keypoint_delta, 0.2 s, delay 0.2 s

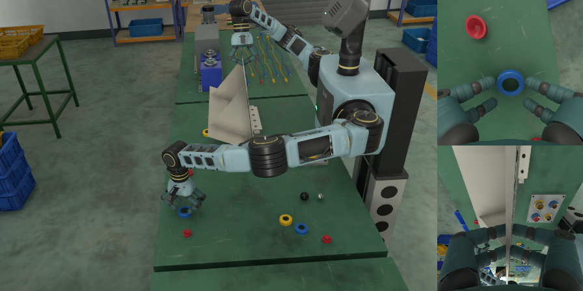R 61 580 1403, 1 96 -30, 100 0 4, 0, tips 19 -5 108, 19 8 107, -19 5 107, -19 -8 107. L -164 869 932, 0 100 0, -94 0 35, 39, tips 19 28 112, 19 -28 112, -19 -27 112, -19 28 112. Base. Camera 889, -3 56 83, 100 6 0

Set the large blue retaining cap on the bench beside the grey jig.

R500499500500500500500501500t500510493i500483479m500483477r500514491 L499513498503500499495500502t500501500i500500499m500500500r500500500 B500500500
